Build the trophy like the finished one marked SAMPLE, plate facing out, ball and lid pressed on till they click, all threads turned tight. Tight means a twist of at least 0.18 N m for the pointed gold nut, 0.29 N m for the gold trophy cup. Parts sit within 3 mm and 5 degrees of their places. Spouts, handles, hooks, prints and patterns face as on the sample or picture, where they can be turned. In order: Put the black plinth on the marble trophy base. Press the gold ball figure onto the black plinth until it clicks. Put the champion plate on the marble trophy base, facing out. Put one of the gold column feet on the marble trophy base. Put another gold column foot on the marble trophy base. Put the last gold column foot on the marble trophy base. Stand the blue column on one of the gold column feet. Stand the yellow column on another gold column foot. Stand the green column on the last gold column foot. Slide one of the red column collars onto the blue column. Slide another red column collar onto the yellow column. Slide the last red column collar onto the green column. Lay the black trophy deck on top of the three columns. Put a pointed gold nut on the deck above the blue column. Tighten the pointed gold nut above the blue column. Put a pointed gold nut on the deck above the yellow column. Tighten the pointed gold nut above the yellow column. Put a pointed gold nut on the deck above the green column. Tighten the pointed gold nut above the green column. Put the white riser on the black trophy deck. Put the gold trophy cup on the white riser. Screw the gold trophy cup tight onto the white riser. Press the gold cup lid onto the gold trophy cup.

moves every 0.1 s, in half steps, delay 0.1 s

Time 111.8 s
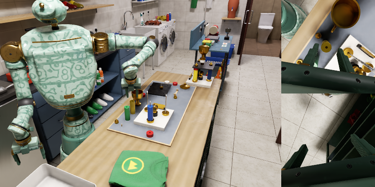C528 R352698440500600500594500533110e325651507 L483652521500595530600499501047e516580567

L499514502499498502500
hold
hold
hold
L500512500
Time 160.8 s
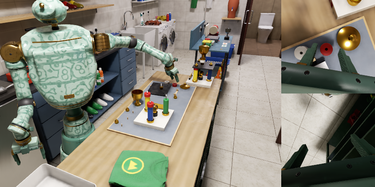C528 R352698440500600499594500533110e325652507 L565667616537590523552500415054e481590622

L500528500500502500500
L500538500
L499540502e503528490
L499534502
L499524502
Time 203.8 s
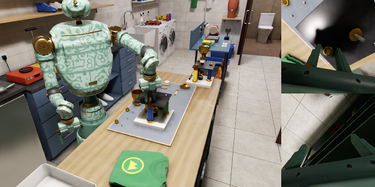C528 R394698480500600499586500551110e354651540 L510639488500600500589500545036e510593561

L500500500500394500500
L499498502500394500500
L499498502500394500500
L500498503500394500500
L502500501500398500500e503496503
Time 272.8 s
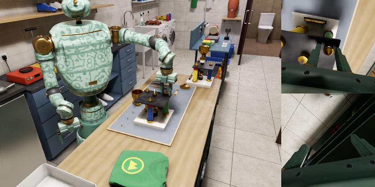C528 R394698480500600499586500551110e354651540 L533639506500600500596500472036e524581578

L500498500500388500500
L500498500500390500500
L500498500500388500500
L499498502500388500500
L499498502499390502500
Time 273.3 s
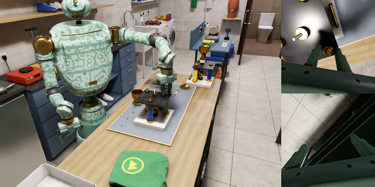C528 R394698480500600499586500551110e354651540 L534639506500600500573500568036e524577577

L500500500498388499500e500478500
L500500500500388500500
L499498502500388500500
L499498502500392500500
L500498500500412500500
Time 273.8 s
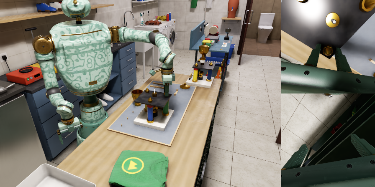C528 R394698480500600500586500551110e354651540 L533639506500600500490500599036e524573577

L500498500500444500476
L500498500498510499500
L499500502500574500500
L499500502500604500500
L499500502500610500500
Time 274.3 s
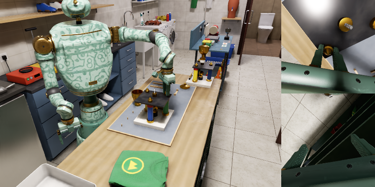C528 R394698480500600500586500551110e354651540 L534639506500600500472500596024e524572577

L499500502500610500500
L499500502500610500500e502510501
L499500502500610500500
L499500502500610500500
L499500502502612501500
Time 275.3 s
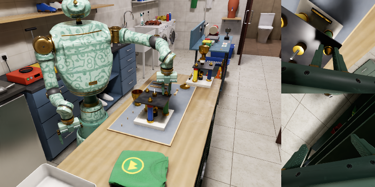C528 R394698480500600499586500551110e354651540 L534639506500600500596500473023e524582578

L499500502500610500500
L499500502500610500500
L499500502500608500500e498506499
L499500502500610500500
L499500502500610500500
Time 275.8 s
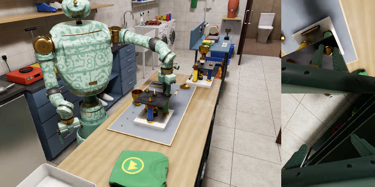C528 R394698480500600500586500551110e354651540 L534639506500600500538500408023e524585578

L499500502500610500500
L499500502500610500500
L497500503500610500500
L497500503500610500500
L497500503500610500500
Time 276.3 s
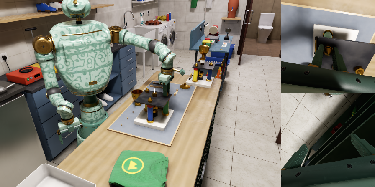C528 R394699480500600500586500551110e354651540 L534639505500600499434500425023e523589578

L497500503500610500500
L497500503500610500500
L497500503500610500500
L497500503500602500500
L497500503500566500500
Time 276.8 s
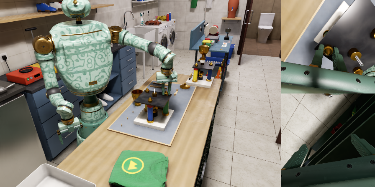C528 R394699480500600500586500551110e354651540 L534639505500600499400500506023e522592577

hold
hold
hold
L499498502500500500500
hold
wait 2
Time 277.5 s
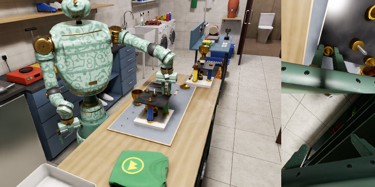C528 R394698480500600500586500551110e354651540 L534639505500600499406500535023e521593577

L499498502500500500500
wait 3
L499500502500456500513
L499500502500412500500
L499500502500394500500
L500500503500394500500
L502498501500394500500
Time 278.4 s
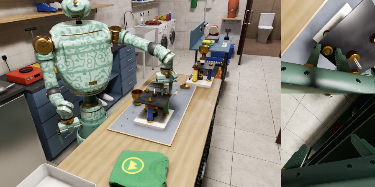C528 R394698480500600499586500551110e354651540 L533639506500600499403500476036e522592577

L500498500500394500500
L499498502500394500500
L499500502500394500500
L500500500500394500500
L500498500500394500500
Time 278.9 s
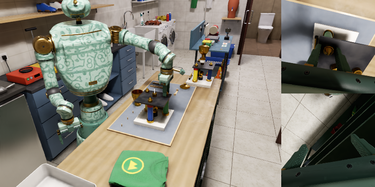C528 R394698480500600499586500551110e354651540 L534639506500600500466500406036e523589578

L500498500500394500500
L499500502500394500500
L499498502500394500500
L499498502500394500500e504480501
L500498500500394500500
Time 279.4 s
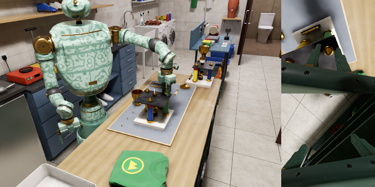C528 R394698480500600499586500551110e354651540 L533639506500600500566500425036e524584578

L500498500500394500500
L500498500500394500500
L500500503500396500500
L500498500500394500500
L499500502500394500500
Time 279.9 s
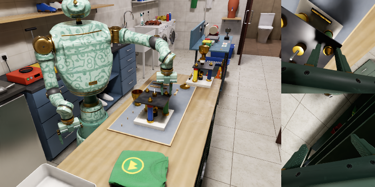C528 R394698480500600499586500551110e354651540 L534639506500600500599500513036e524581578

L497498500500394500500
L500498500500394500500
L500498500498394499500
L499498502498394499500e502480501
L499500502499394502500
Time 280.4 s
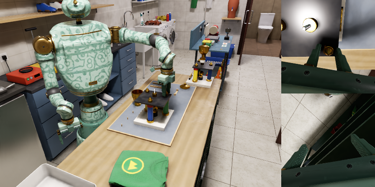C528 R394698480500600500586500551110e354651540 L534639506501600500553500584036e524578577

L500498500499394502500
L500500500500396500500
L500498500500398500500
L499500502500416500500
L499498502500446500476
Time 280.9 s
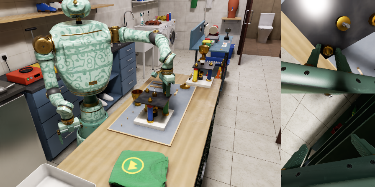C528 R394698480500600500586500551110e354651540 L534639506500600500457500590036e524573577

L499498502500510500500
L500500500500574500500
L499500502500606500500e500508503
L499500502500610500500
L499500502500610500500
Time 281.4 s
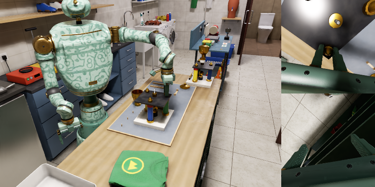C528 R394698480500600500586500551110e354651540 L534639506500600500512500599023e524575577

L499500502500610500500
L499500502500610500500
L499500502500610500500
L499500502500610500500
L499500502500610500500
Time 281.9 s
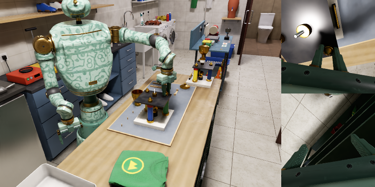C528 R394698480500600500586500551110e354651540 L534639506500600500586500551023e524578578

L499500502500610500500
L499500502500610500500
L499500502500610500500
L499500502500610500500
L499500502500610500500
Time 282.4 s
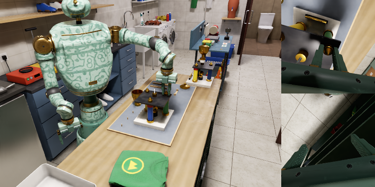C528 R394698480500600500586500551110e354651540 L534639506500600500584500446023e524584578

L499500502500610500500
L499500502500610500500
L499500502500610500500e498508499
L499500502500610500500
L499500502500610500500
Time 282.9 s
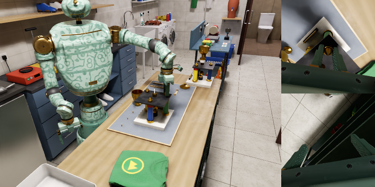C528 R394698480500600500586500551110e354651540 L534639506500600500509500400023e523587578

L499500502500610500500
L499500502500610500500
L499500502500610500500
L499500502500608500500
L499500502500610500500
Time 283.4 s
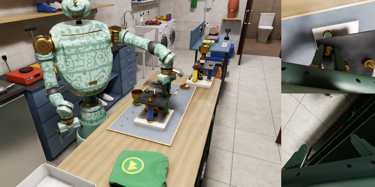C528 R394698480500600500586500551110e354651540 L534639506500600500420500440023e522590577

L499500502500610500500
L499500502500610500500
L499500502500602500500
L499500502500564500500
L499500502500524500500
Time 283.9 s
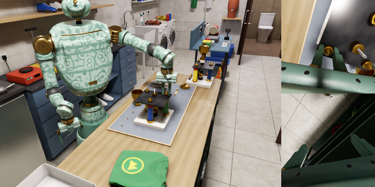C528 R394698480500600500586500551110e354651540 L534639506500600500405500532023e521594577

hold
hold
L499500502500456500513
L499500502500414500500
L499500502500394500500
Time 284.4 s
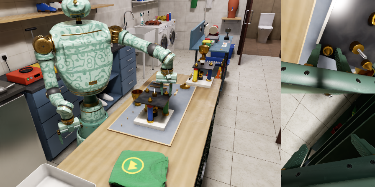C528 R394698480500600500586500551110e354651540 L534640506500600500401500514036e521594577

L499498502500394500500
L500498500500394500500e507482504
L500498500500394500500
L502500501500394500500
L500498500500394500500
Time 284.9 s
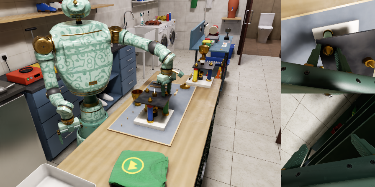C528 R394698480500600499586500551110e354651540 L534640506500600500440500420036e523589578

L499498502500394500500
L499498502500396500500
L499500502500394500500
L500500500500394500500
L500498500500394500500
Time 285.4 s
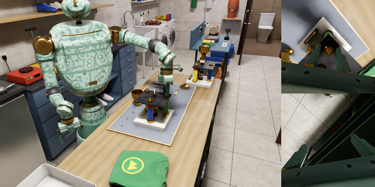C528 R394698480500600500586500551110e354651540 L534640506500600499533500405036e523586578

L500498500500394500500
L499498502500394500500
L499498502500394500500e503480500
L499500502500394500500
L500498500500394500500
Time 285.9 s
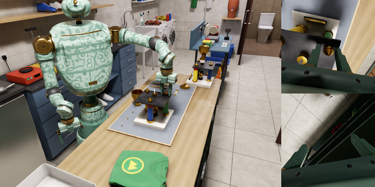C528 R394698480500600499586500551110e354651540 L533640506500600500597499474036e524582578

L500500500500396500500
L500498500500396500500
L499498502500394500500
L499498502499394502500
L500500500499394502500
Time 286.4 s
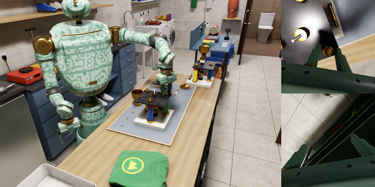C528 R394698480500600499586500551110e354651540 L533640506500600500582500557036e524579578

L502500501500394500500
L500498500500394500500e500478497
L499498502500394500500
L499498502500394500500
L499498502500398500500
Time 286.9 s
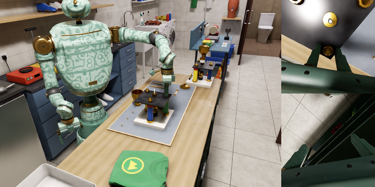C528 R394698480500600499586500551110e354651540 L534640506500600500488500599036e524574577

L500498500500416500500
L500498500500446500476
L500500500500510500500
L499500502500574500500
L499500502500606500500
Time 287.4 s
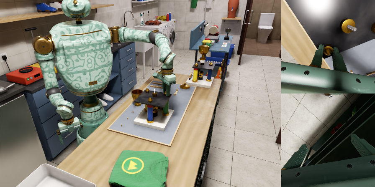C528 R394698480500600499586500551110e354651540 L534640506500600500463500593023e524573577

L499500502500612500500
L499500502500612500500
L499500502500610500500
L499500502500610500500e500510503
L499500502500610500500
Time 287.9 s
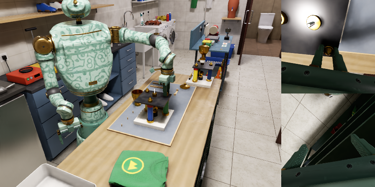C528 R394698480500600500586500551110e354651540 L534640506500600500567500574023e524578577

L499500502500610500500
L499500502500610500500
L499500502500610500500
L499500502500610500500
L499500502500610500500
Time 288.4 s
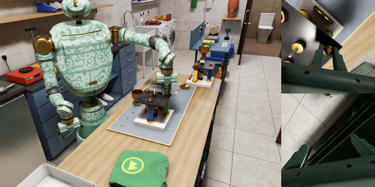C528 R394698480500600500586500551110e354651540 L534640506500600500598500482023e524582578

L499500502500608500500
L499500502500610500500
L499500502500610500500
L499500502501610498500
L499500502501608498500
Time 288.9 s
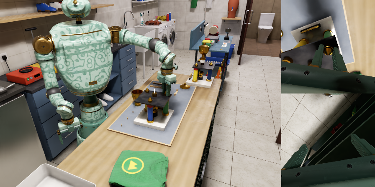C528 R394698480500600500586500551110e354651540 L534640506500600499538499407023e523586578

L499500502500610500500e498508499
L499500502500610500500
L499500502500610500500
L499502502500610500500
L499502502500610500500
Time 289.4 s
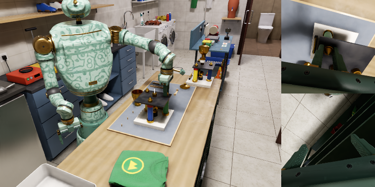C528 R394698480500600500586500551110e354651540 L534640506500600499442499419023e523589578

L499502502500610500500
L499502502500610500500
L499502502500610500500
L499502502500610500500
L499502502500602500500
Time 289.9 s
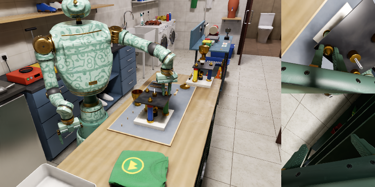C528 R394698480500600500586500551110e354651540 L534640506500600499400500506023e521593577

L499502502500566500500
hold
hold
hold
L499498502500500500500
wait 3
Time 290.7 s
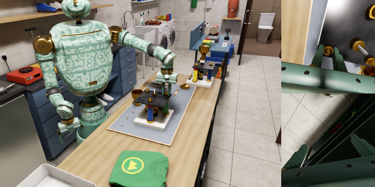C528 R394698480500600500586500551110e354651540 L534640506500600500406500535023e521594577

L499498502500500500500
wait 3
L499500502500456500513
L499500502500412500500
L499500502500394500500
L500500500500394500500
L500500500501394498500
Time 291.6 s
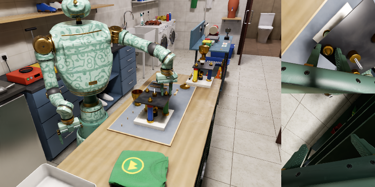C528 R394698480500600500586500551110e354651540 L534640506500600499406500467036e522592577

L500498500500394500500
L499498502500394500500
L499500502500394500500
L500500500500394500500
L500498500500394500500
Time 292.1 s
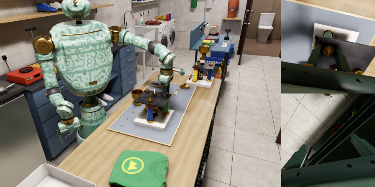C528 R394698480500600499586500551110e354651540 L534640506500600500475500403036e523589578

L499498502500394500500
L499498502500394500500
L500500500500394500500
L500498500500394500500
L500498500500394500500
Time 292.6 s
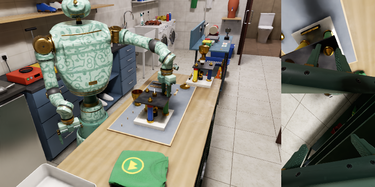C528 R394698480500600500586500551110e354651540 L534640506500600500566500425036e523586578

L499500502500394500500e504478498
L499498502500394500500
L502498501500394500500
L500500500500394500500
L500498500500394500500
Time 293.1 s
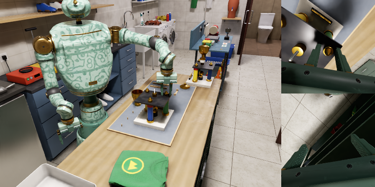C528 R394698480500600499586500551110e354651540 L534640506500600500600500503036e524582578

L499498502500394500500
L499498502500394500500
L499498502500394500500
L500500500500394500500
L500500500498394499500
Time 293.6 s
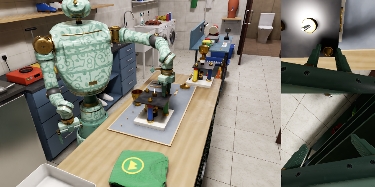C528 R394698480500600499586500551110e354651540 L534640506500600500545500589036e524578577

L499498502498394499500
L499498502499394502500
L500498500499398502500
L500500500500416500500
L500498500500446500476
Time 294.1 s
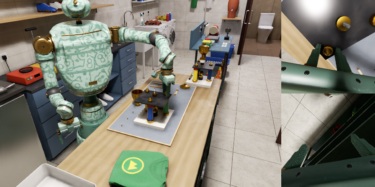C528 R394698480500600500586500551110e354651540 L534640506500600500457500590036e524575577

L499500502500512500500e500494500
L499500502500574500500
L499500502500604500500
L499500502500610500500
L499500502500610500500
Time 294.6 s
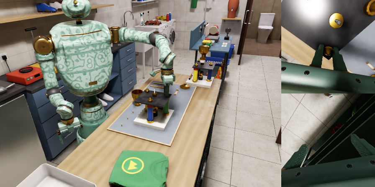C528 R394698480500600500586500551110e354651540 L534640506500600500512500599023e524576577

L499500502500610500500
L499500502500612500500
L499500502500610500500
L499500502500610500500
L499500502500610500500
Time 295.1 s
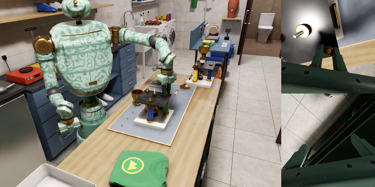C528 R394698480500600500586500551110e354651540 L534640506500600500591500542023e524581578

L499500502500610500500
L499500502500610500500
L499500502500610500500
L499500502500610500500e499508502
L499500502500610500500
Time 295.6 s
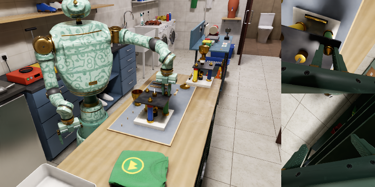C528 R394698480500600500586500551110e354651540 L534640506500600500584500446023e524585578

L499500502500610500500
L499500502500610500500
L499500502500610500500
L499500502500610500500
L499500502500610500500
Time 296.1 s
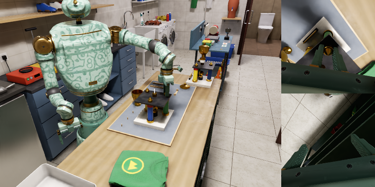C528 R394698480500600500586500551110e354651540 L534640506500600500499500400023e523588578

L499500502500610500500
L499500502500610500500
L499500502500610500500
L499500502500610500500
L499500502500608500500
